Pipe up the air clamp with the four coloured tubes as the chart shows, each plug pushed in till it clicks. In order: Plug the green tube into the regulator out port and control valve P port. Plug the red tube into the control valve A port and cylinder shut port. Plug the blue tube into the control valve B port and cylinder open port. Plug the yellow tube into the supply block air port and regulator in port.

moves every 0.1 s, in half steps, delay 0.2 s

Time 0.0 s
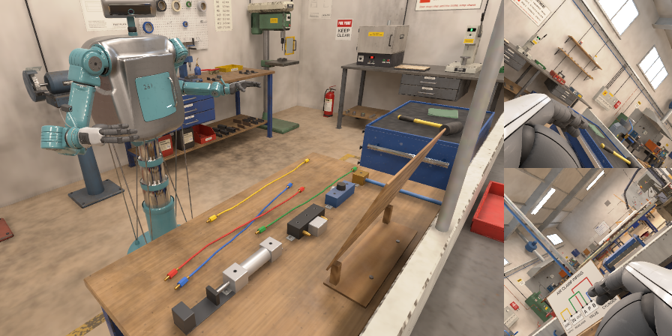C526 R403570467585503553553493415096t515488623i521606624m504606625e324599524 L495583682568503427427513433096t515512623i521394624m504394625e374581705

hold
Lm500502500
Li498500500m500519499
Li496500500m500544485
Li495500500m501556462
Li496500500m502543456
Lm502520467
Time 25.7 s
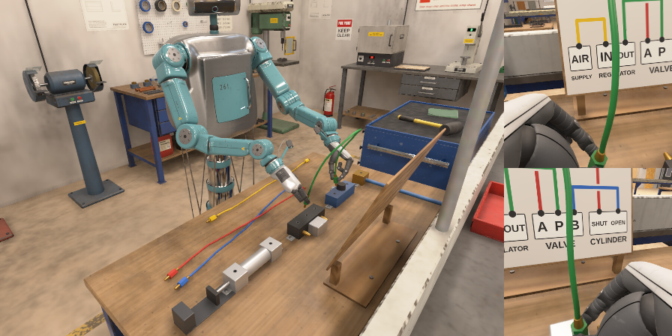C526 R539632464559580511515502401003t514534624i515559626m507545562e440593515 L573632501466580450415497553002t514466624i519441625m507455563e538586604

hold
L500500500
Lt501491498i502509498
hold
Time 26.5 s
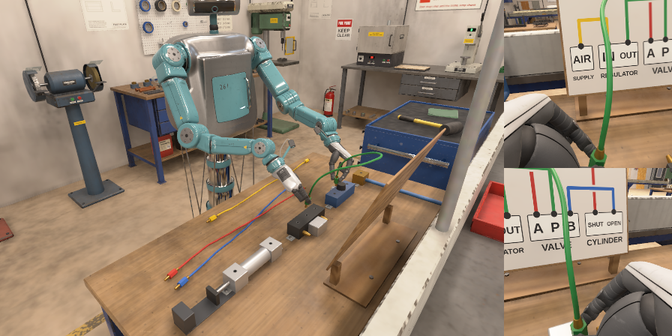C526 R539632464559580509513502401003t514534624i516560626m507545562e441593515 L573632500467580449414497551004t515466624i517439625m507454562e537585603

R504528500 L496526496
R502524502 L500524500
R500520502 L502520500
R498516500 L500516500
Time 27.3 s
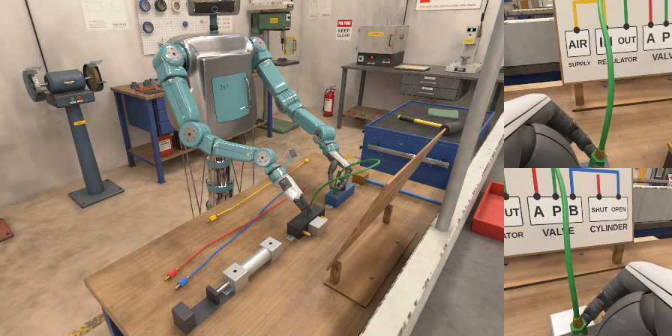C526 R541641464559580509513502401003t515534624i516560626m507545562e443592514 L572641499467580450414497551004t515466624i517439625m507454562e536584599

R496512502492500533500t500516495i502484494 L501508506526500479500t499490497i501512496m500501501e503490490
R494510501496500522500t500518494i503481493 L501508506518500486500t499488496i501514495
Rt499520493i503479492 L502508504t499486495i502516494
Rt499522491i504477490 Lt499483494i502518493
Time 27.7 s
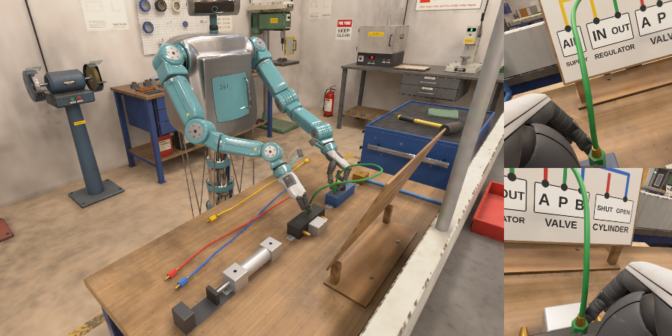C526 R540642464542590504513499401003t516534624i516560626m507545562e449589514 L573641500478591463415501552003t516465624i517439625m507455562e535582596

Ri504476490 Lt499481493i503520492
R496512502i504476490 Lt500480492i504522491
hold
hold
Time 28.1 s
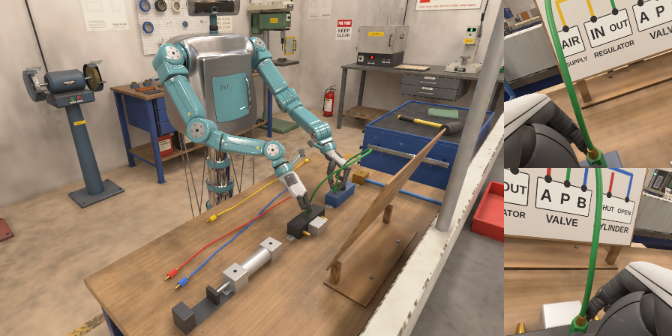C526 R540642464540592504513498401002t517535624i521559626m507545562e450589514 L573642500481592466415502553002t515465624i516440625m507455563e536582596

Lt503481493i494519491
Lt511484494
Lt511485495i493515493
Li498518492
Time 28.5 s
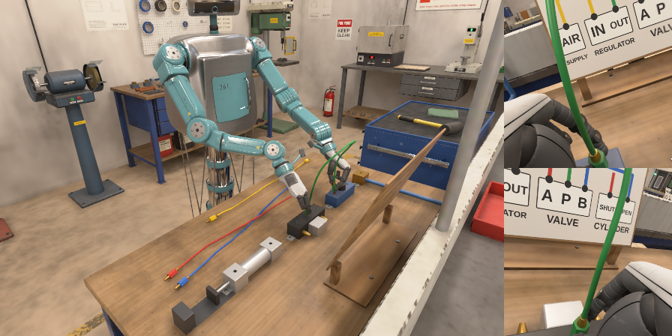C526 R540642465540592504513498401002t515535624i517559626m507545562e450589514 L573642501481592466415501552000t506459621i527446624m507455563e536582596

hold
Lt512481494
hold
hold
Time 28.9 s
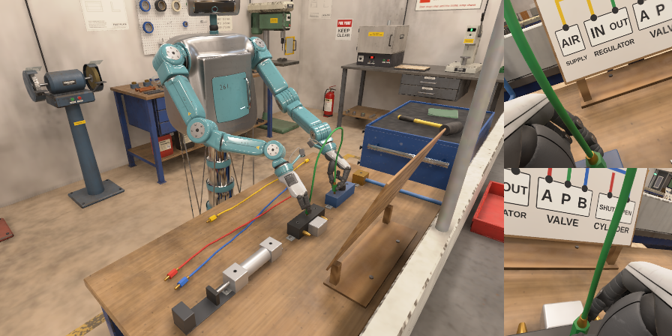C526 R540642465540592504513498401002t515535624i517559626m507545562e450589514 L573642501481592466415502552000t504461622i523445624m507455563e536582596

hold
hold
Lt513483494i495518492
hold
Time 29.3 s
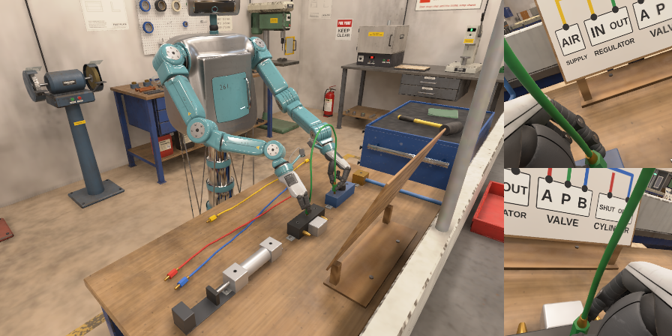C526 R540642465540592503513498401002t515535624i517559626m507545562e450589514 L573642501481592466415501552000t504459621i525446624m507455563e536582596

hold
hold
hold
hold
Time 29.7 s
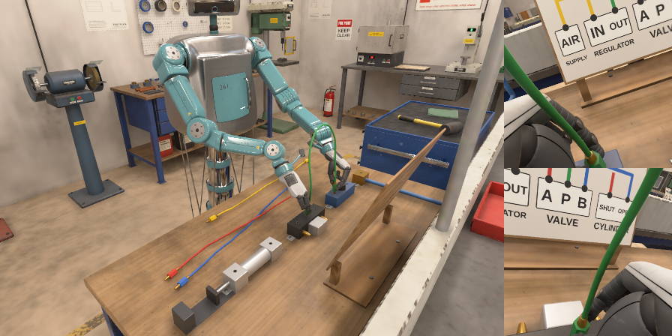C526 R540642465540592504513498401002t515535624i517559626m507545562e450589514 L573642501481592466415502553000t503459621i523445625m507455563e536582596

hold
Rt502521492
hold
hold
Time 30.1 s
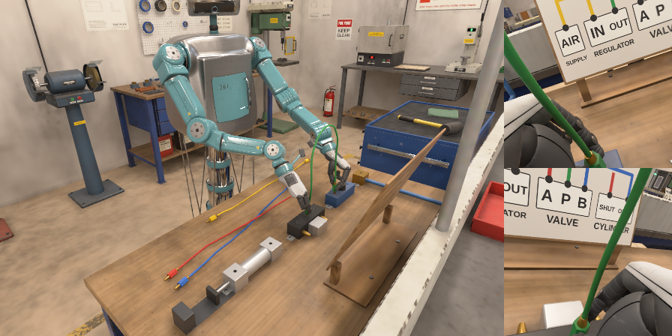C526 R540642465540592504513498401002t515535624i517559626m507545562e450589514 L573642501481592466415502553000t503459621i522445625m507455563e536582596

hold
hold
hold
L500506498
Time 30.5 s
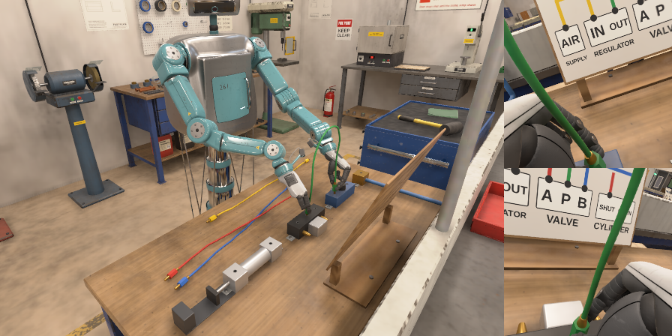C526 R540642465540592504513498401002t515535624i517559626m507545562e450589514 L573642501481592466415502553000t503459621i522445625m507455563e536582596

L502508496t514481493i498521489
L500512496t514480493e505488490
L500516498i499522489e507490495
L500520502
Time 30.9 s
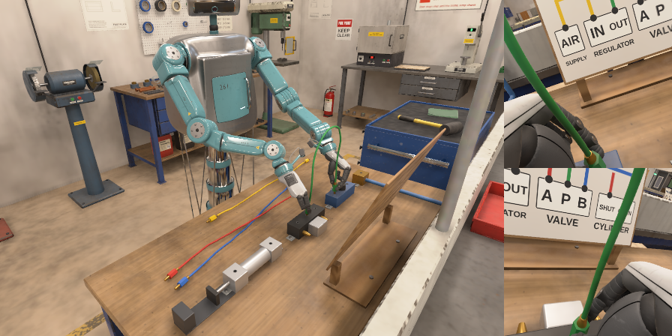C526 R540642465540592503513498401002t515535624i517559626m507545562e450589514 L573642500481592466415502553000t502459621i522445625m507455563e536581596

L498518500i502514493
Lt509492497i501505498
Lt506512506i497485507m500501511
Lt506509506i497488507
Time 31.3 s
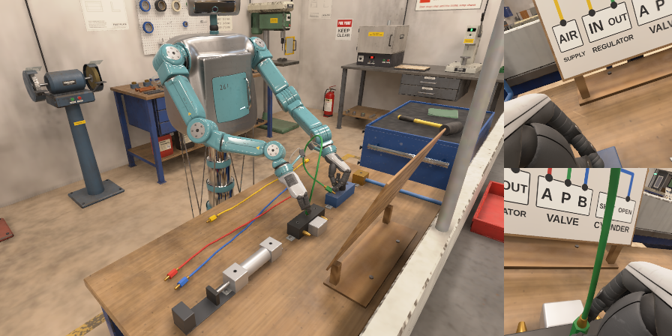C526 R540642465539592504513498401002t515535624i517559626m507545562e450589514 L573645500481592466415501552000t509449618i519459618m507455563e536580594

Lt507508505i498486506
R496506500 Lt508502502i499496502
Lt508501501i500498501m500500499
R500500500500500500500 L500500500m500500498
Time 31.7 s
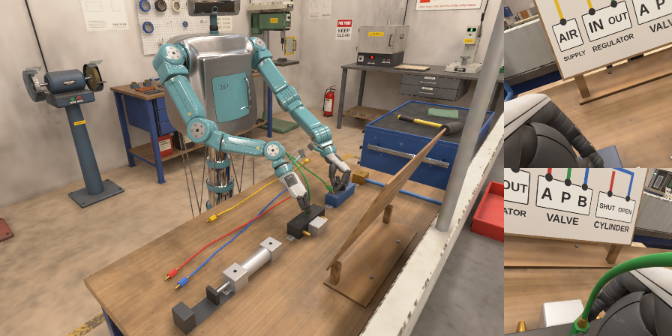C526 R540642465539592504513498401002t515535624i517559626m507545562e450589514 L573645500481592466415501552000t508452621i518454623m507457573e536580594

Lt508500501i500499501m500500497
Lt508499500i499500500
Lt508498500i500501500m500500498
Lt508497500i500502499m500500498
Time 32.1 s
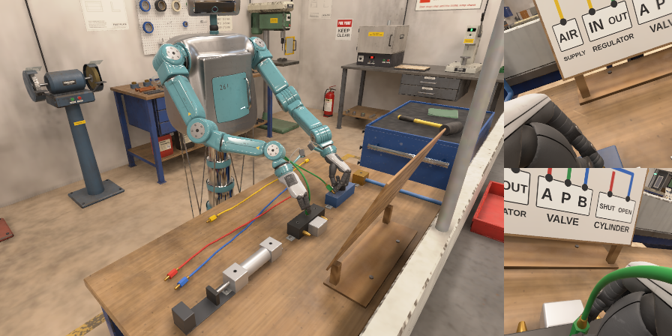C526 R540642465540592504513498401002t515535624i517559626m507545562e450589514 L573645500481592466415501552000t508452621i518454623m507456572e536580595

Rt501517494i503481493 Lt508495499i501503499m500500498
Rt500510497i501488496 Lt507501501i500497501m500500497
Rt500509497i501489496 Lt506504501i500495502m500500497
R498492498t500510497 L500492498
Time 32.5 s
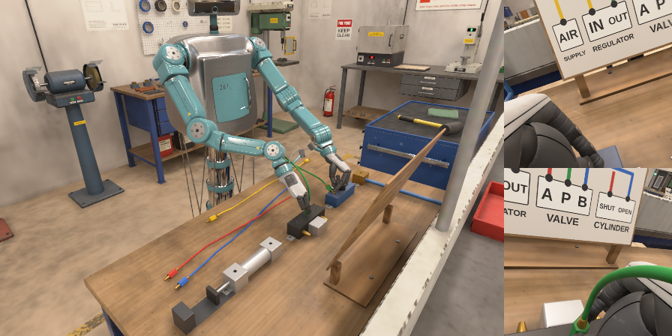C526 R540642465539592504513498401002t515534624i517559626m507545562e450589514 L573645500481592466415501552000t508452621i518455623m507456569e536580595

R496482500 L500478500i500495502m499500500
R492470501498498504500t501512496i501488496 L502464504m500500501
R488460503493494509500t502515495i501486495 L501458508t506500501i501498501
R471464505490490521500t502511497i501490497 L501454510502502498500t506504502i500494502m500500502
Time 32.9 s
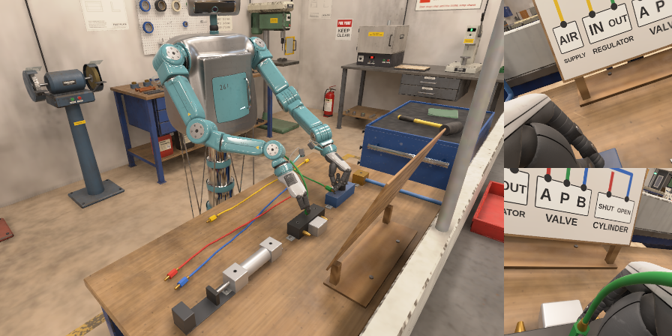C526 R539641465539592504513498401004t514533624i517559626m507545562e449589514 L573643500481592466415501553000t508453621i519455623m507456567e537580596

R459468504487486529500 L503450512505504494500t506515503i499484503m500500504
R447476502485484530500 L502454516509510487500t505523503i497476503m500500506
R437486503482484532500t502514496i502487496 L502462520514514479500t505523503i497476503m500500505
R428496500482484532500t502512496i502488496 L504468523519518476500t504514502i497486501
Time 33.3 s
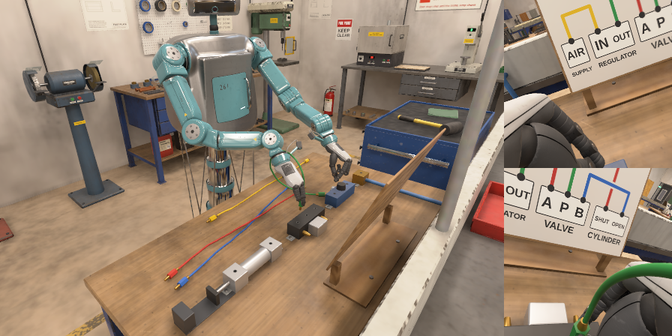C526 R533633465527596499520493402004t514533624i516559626m507545562e445589511 L574633502482593468416502554000t509453621i519454623m506456569e540582601

R424502498484484532500t502514496i502486495 L503472525521520474500t502506501
R418510495484484532500t502517495i503483494e442502478 L503480528521520474500t501502500
R416516495484484532500t502511497i502489497e438498479 L503484530521520474500
R412522492485484530500e435498483 L502488532521520474500
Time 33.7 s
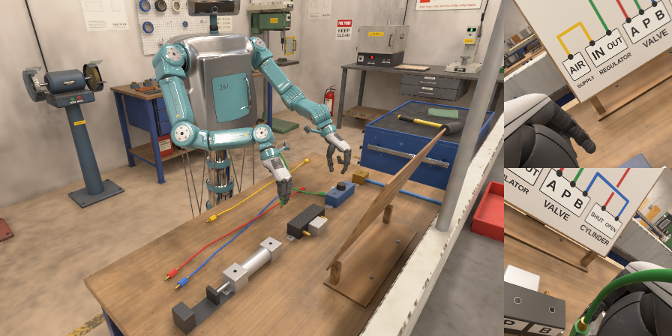C526 R518632465505599488534488407003t514534624i516559626m507545562e435591508 L575626508495598481424509564017t515476625i516431626m506456574e544581604

R413524488485484530500e435496485 L502492532521520474500
R411528484485486530500i501489496 L502500536521520474500
R413532482485486530500 L504502537519518472500
R416534481485486530500 L504504541519518472500
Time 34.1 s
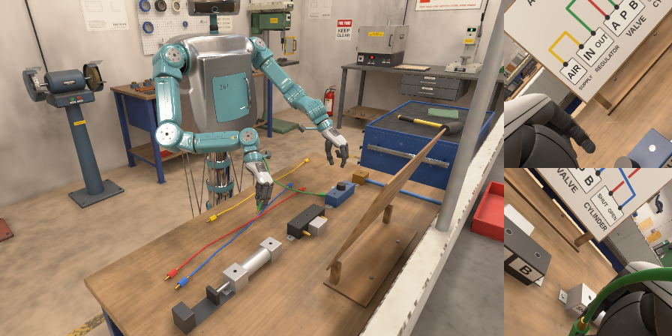C526 R499636463484596476548486413003t514534624i516559626m507545562e421591504 L576623515513599495436512576018t515476624i516430626m506456574e548581609

R418536479485486530500 L502506540521520474500e519496528
R422536475485484529500 L501510542521520474500e519494530
R426538474485484529500 L503514543521520474500
R431538472485486529500 L503518545521518474500
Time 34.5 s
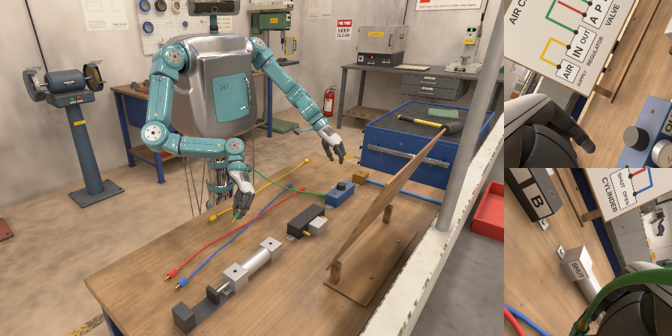C526 R480642458467587463559488420003t515533624i516559626m507545562e409589503 L577624524533594506450512586018t515476624i516430626m506456574e551581615

R437538471485486529500 L503518545521518474500
R451532474487488525500 L502516538519516478500
R464524480490492519500 L503514530514512483500
R481514488495496511500 L502508518507506491500
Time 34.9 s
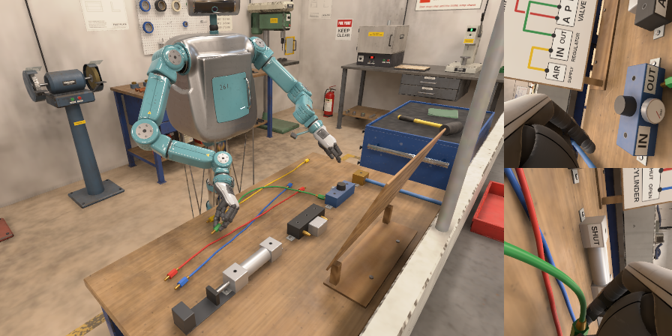C526 R465650452455573449570493429003t515533624i516559626m507545562e402587502 L579627533552584514465507593018t515476624i516430626m506456574e553581622

R494504495498498504500
hold
R500500500 L500500498500500500500
L498500498500502500500
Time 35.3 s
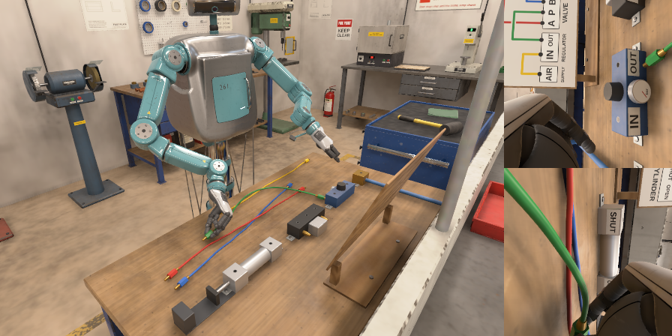C526 R459653449451566444573497432003t515533624i516559626m507545562e401587502 L579628538560579516470504595018t515476624i516430626m506456574e554581625

L489504489500508498500
L477510475500516498500
L464518462500524496500
L457522453498530496500
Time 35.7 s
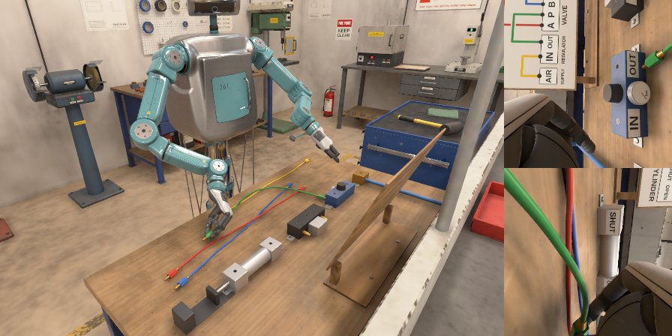C526 R459653449451566444573497432003t515533624i516559626m507545562e401587502 L579629537560578514473504596018t515476624i516430626m506456574e554581625

L455524451498534496500
L461524453499536494500
L465526456499536494500
L468528458498536496500e500494480
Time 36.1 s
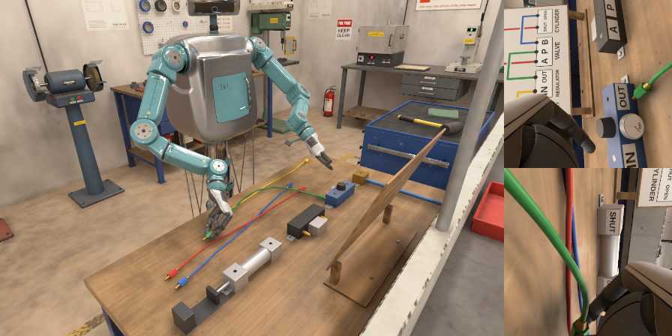C526 R459653449451567444573497432003t515533624i516559626m507545562e401587502 L570633527564577501493504600018t515476624i516430626m506456574e551583621

Rt500511496 L474528461500536496500
L480528464500534496500
L482530466498534496500
L485530470498534496500
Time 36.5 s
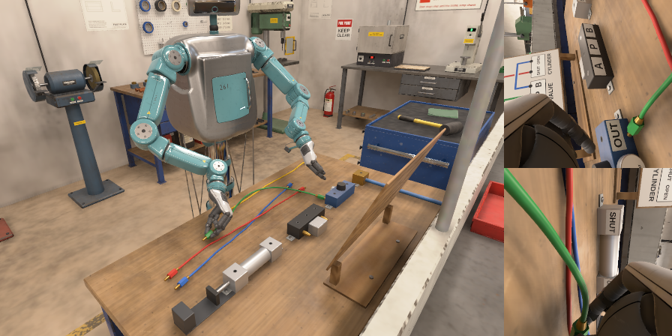C526 R459653449451567444573497432003t514533624i516559626m507545562e401587502 L564638517566574484519504598018t515476624i516430626m506456574e551582617

L490526477498530496500
L496520481500524496500
L499512490500514498500
hold
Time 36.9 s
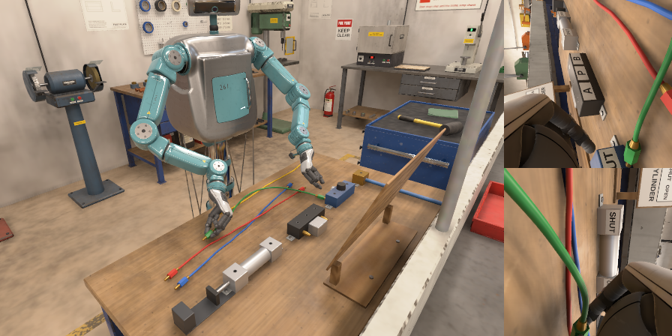C526 R459653449451567444573497432003t514533624i516559626m507545562e401587502 L560644510562571468542504591018t515476624i516430626m506456574e550581613

hold
hold
L500508500498500498500t500499500i500502499
L500518500497500494500t500495499i500506498
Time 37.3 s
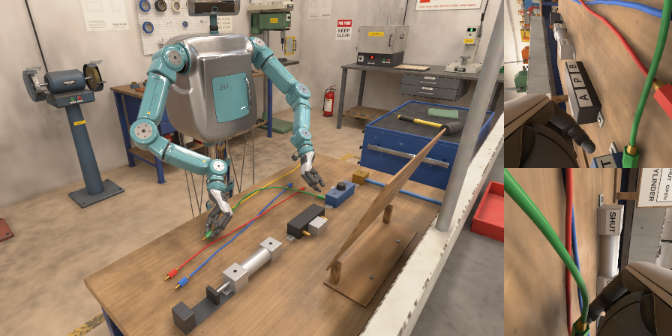C526 R459653449451567444573497432003t513533624i516559626m507545562e401587502 L560646509561571464548503588018t515476624i516430626m506456574e550580611

L498534502495500489500t500498500i500503500
L500546502493500487500t500498500i500502500
L500542502t501493499i501507499m500500498
L500530502t500500501i499500500m500500501
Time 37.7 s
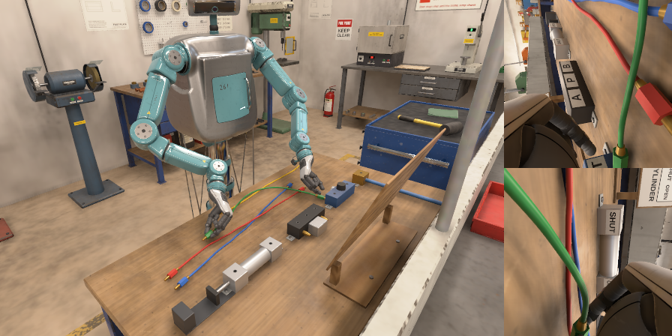C526 R459653449451567444573497432003t513533624i516559626m507545562e401587502 L560651509564567462548503588013t515474624i516434625m506456574e546584612

L500518502t500498500i500503500m499500500
L498510502t499503501i499496501m500500501
L500506502
L500502500
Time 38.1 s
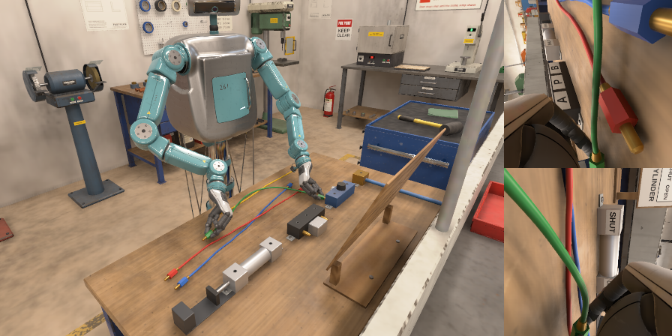C526 R459653449451567444573497432003t513533624i516559626m507545562e401587502 L560657509566564461548504588010t516472624i516436625m506456574e539589611

hold
Lt500496500i500503500
Lt500494500i500505500
hold
Lt500495500i500505500
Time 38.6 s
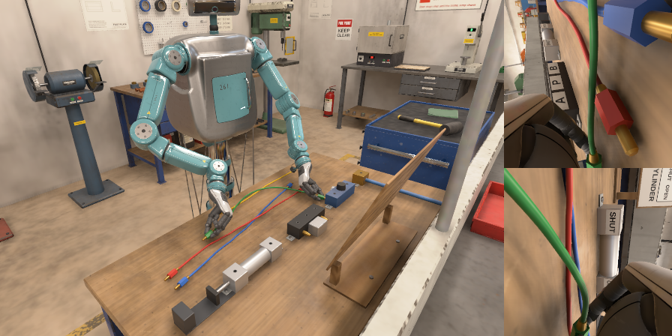C526 R459653449451567444573497432003t513533624i516559626m507545562e401587502 L560657509566564461548503588012t515472625i515435625m506456574e538590611

Lt500495500i500505500
Rt502511497 Lt501497499i501503499
Lt501491497i501509497m500500498
Lt502485494i503515494m500500497
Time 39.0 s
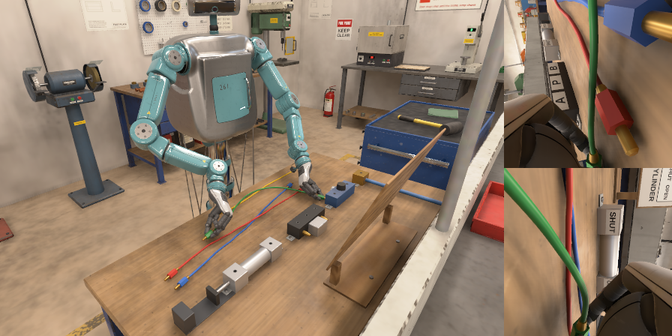C526 R459653449451567444573497432003t513533624i516559626m507545562e401587502 L560657509566564461548504588004t515467625i515439626m506456574e538590611

Lt502483494i503516494
Li503517494m500500497
Lm500500497
Lm500500497
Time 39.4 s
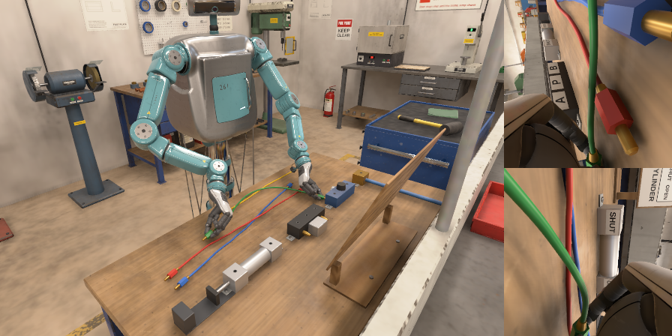C526 R459653449451567444573497432004t514533624i516559626m507545562e401587502 L560657509566564461548503588002t515465624i516440625m507456572e538590611

Lm500500497
hold
Lm500500497
L500498500t502481493i503519492m500500497
L498486504500496500500t503478492i504522491m500500497
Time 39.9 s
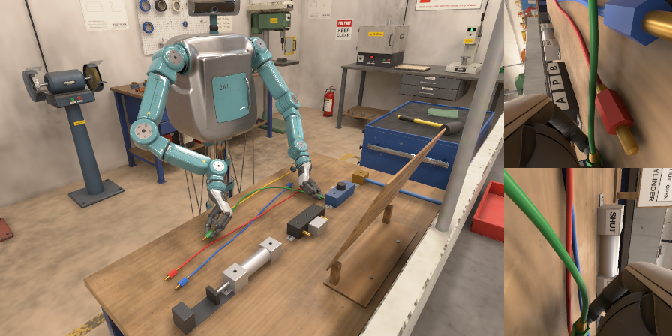C526 R459653449451567444573497432004t514533624i516559626m507545562e401587502 L560657509566564461548504588002t515466624i516441625m507456568e538590611

L497472512500492500500t503478491m500500497
L497462528500484500500i502522490m500499498
L497460542500478500500
L500466554500470500500t508480492i494521489e511508549
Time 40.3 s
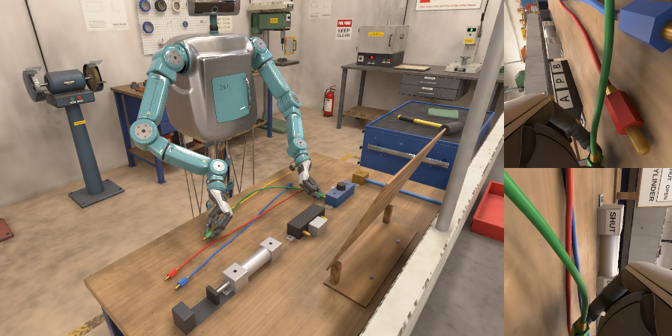C526 R459653449451567444573497432004t514533624i516559626m507545562e401587502 L560654510567564463546504589001t514464624i524442626m507456564e540589613

L505472561500466498500t511482493i492521489
L509484563500464498500t508483494i493518492
L509492563500462500500i501522491
L510498559500462500500t504478492
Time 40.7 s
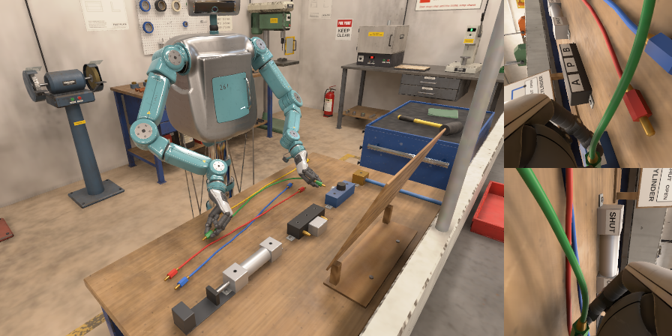C526 R459653449451567444573497432004t514533624i516559626m507545562e401587502 L560647522573564477527503596000t509463623i519441625m507455563e543591623

L510500555500462500500
L510504551500462498500t503477491i504522490
L509506549500462498500
L507510545500464500500
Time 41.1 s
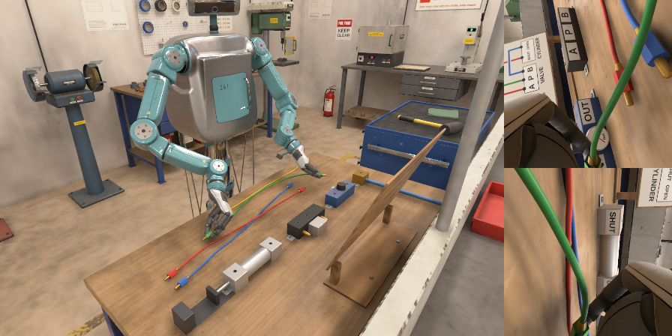C526 R459653449451567444573497432004t514533624i516559626m507545562e401587502 L563646535576565498500503600002t510465624i516442625m507455563e538595630

L507510543500464500500t506479492i500520491
L508512539500462500500
L508512535500462500500t509482494i498517492
L509514531502462498500e480506478
